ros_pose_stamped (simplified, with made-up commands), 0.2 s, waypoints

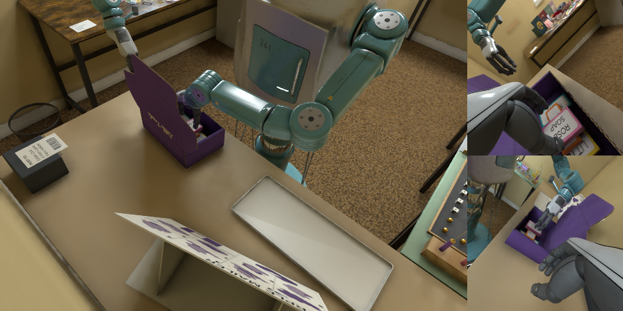R 387 -384 135, 0 0 -100, 30 95 0, 26, tips 15 26 125, 21 67 126, 4 68 125. L 377 -134 81, 0 0 -100, 6 100 0, 59, tips 15 -10 124, 21 -84 126, 4 -83 125. Base. Camera 876 433 790, -52 -39 -76, -66 75 8
right_pose: {position: {x: 0.3873, y: -0.3844, z: 0.1355}, orientation: {x: 0.153, y: 0.988, z: 0.000, w: 0.000}}
right_gripper: {position: 0.0260}
right_thumb: {thumb_x: 0.0153, thumb_y: 0.0262, thumb_z: 0.1245}
right_index: {index_x: 0.0207, index_y: 0.0668, index_z: 0.1257}
right_middle: {middle_x: 0.0042, middle_y: 0.0675, middle_z: 0.1252}
left_pose: {position: {x: 0.3768, y: -0.1335, z: 0.0806}, orientation: {x: -0.032, y: -0.999, z: 0.001, w: 0.001}}
left_gripper: {position: 0.0588}
left_thumb: {thumb_x: 0.0151, thumb_y: -0.0098, thumb_z: 0.1244}
left_index: {index_x: 0.0212, index_y: -0.0838, index_z: 0.1257}
left_middle: {middle_x: 0.0038, middle_y: -0.0835, middle_z: 0.1254}
base: {forward: 0.0000, left: 0.0000, turn_left: 0.000}

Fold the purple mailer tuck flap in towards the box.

right_pose: {position: {x: 0.3873, y: -0.3844, z: 0.1356}, orientation: {x: 0.153, y: 0.988, z: 0.000, w: 0.001}}
right_thumb: {thumb_x: 0.0154, thumb_y: 0.0261, thumb_z: 0.1245}
right_index: {index_x: 0.0207, index_y: 0.0666, index_z: 0.1254}
right_middle: {middle_x: 0.0042, middle_y: 0.0681, middle_z: 0.1255}
left_pose: {position: {x: 0.3822, y: -0.1284, z: 0.1388}, orientation: {x: 0.076, y: -0.997, z: 0.029, w: -0.014}}
left_thumb: {thumb_x: 0.0148, thumb_y: -0.0099, thumb_z: 0.1244}
left_index: {index_x: 0.0211, index_y: -0.0841, index_z: 0.1256}
left_middle: {middle_x: 0.0039, middle_y: -0.0841, middle_z: 0.1254}
base: {forward: 0.0002, left: 0.0001, turn_left: 0.000}
